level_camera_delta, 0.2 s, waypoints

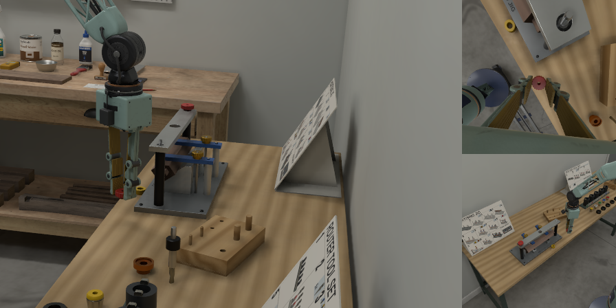R -229 621 1626, 1 100 0, 73 -1 -68, 38. Camera 1558, 2 30 95, 100 -6 0

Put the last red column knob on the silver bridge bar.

R500450500500500500490
